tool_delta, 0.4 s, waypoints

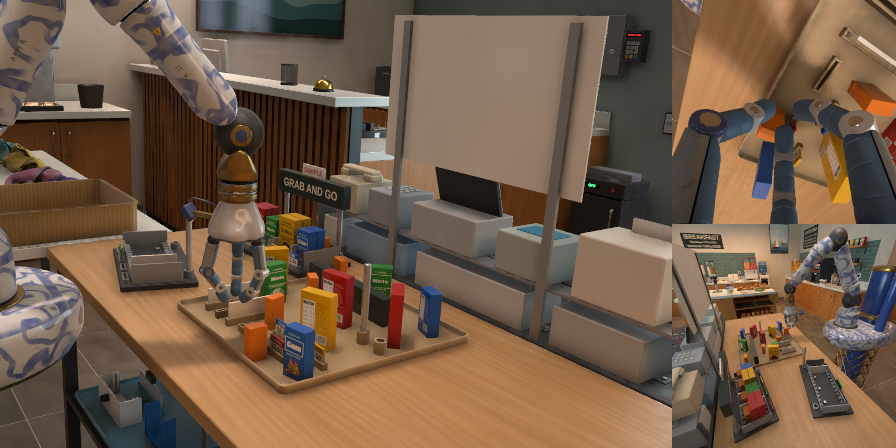R -139 389 1034, -1 100 0, 83 1 56, 18, tips 0 -17 147, 15 9 146, -15 9 147. Base. Camera 491, 1 25 97, 100 -5 0

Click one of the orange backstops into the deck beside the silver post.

R447504512499499497499t500500500i500500500m500500500
